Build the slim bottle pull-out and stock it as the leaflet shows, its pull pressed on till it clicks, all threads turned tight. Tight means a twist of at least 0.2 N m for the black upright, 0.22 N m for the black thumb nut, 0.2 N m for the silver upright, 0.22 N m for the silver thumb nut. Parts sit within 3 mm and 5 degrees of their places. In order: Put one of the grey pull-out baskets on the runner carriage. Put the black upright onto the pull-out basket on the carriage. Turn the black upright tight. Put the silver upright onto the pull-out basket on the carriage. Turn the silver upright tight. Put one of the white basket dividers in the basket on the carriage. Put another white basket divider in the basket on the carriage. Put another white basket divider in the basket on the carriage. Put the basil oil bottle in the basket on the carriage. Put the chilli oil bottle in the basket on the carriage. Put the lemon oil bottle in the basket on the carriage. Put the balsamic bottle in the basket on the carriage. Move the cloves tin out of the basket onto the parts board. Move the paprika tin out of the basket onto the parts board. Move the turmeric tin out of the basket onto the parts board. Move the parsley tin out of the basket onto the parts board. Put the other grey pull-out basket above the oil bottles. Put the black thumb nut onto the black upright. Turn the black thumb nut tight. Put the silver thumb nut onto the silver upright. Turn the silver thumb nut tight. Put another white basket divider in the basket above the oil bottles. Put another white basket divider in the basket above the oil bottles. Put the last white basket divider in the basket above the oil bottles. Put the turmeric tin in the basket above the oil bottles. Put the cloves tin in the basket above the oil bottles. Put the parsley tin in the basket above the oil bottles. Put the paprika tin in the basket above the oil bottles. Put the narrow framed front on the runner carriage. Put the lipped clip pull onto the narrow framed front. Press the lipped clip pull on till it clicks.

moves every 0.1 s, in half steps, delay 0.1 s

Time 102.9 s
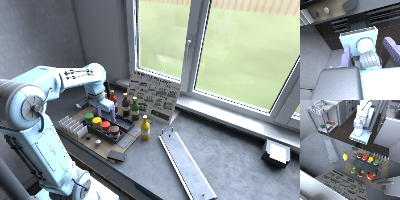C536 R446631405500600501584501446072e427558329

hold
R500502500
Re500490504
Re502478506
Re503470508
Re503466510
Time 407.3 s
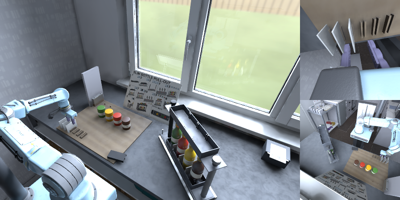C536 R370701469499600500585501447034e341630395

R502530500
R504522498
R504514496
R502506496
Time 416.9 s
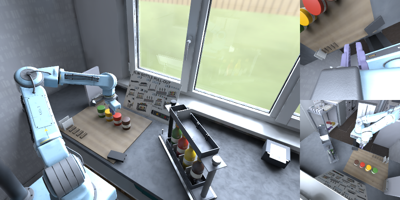C536 R444665450500600500565500424014e375594412

R391544533500488500500e434544471
R391546533500488502500e438546471
R389544533500488502500e442548471
R389546533500488500500e446550472
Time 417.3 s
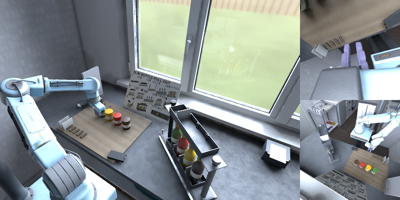C536 R423674456500600500571500429014e360604406

R389546533502488500500e452548472
R391544533502488500500e458550475
R391544533500488500500e464550477
R389546533500488500500e469550481
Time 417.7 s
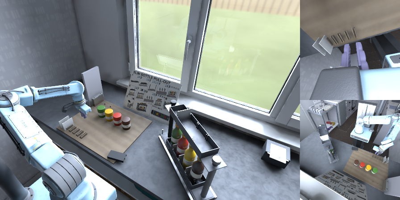C536 R398684463500600500577500436014e349615400

R393544532502488502500e475550486
R401540530502488502500e481548490
R420532526500490500500
R442522519500494500500
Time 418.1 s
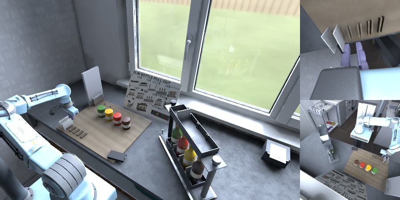C536 R371695471500600500583500444014e343627396

R465514511
R486506505502498502500
hold
R502498500500500500500
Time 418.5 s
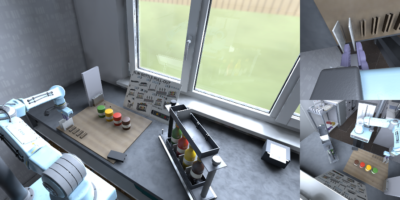C536 R362699473499600500585500447014e342630396

hold
hold
hold
hold
R500516500
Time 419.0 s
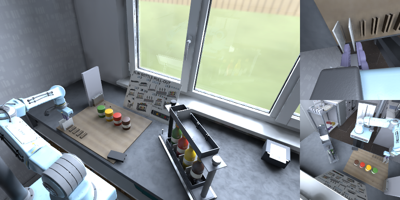C536 R362698473499600500585500447014e343630396

R500532500
R502538500
R502532500e498526502
R504522498e496522498
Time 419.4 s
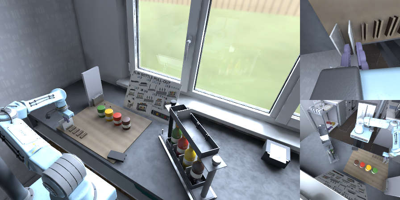C536 R362705473499600500585500447014e342633397

R504512496
R504506496
hold
hold
